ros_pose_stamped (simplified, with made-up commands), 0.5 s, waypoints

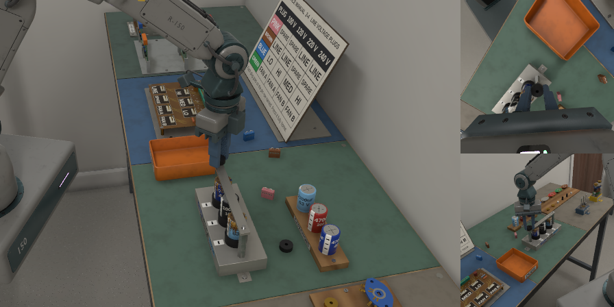R 510 137 968, -1 -1 -100, 39 92 -1, 23. Base. Camera 620 -697 1592, -8 80 -59, 99 14 4
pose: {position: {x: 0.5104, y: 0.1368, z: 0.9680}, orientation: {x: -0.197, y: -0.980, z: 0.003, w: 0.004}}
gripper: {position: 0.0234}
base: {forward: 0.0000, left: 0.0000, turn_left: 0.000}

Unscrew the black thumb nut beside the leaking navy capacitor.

pose: {position: {x: 0.5114, y: 0.1366, z: 0.9676}, orientation: {x: 0.365, y: -0.931, z: -0.003, w: 0.002}}
gripper: {position: 0.0152}
base: {forward: -0.0002, left: 0.0000, turn_left: 0.000}
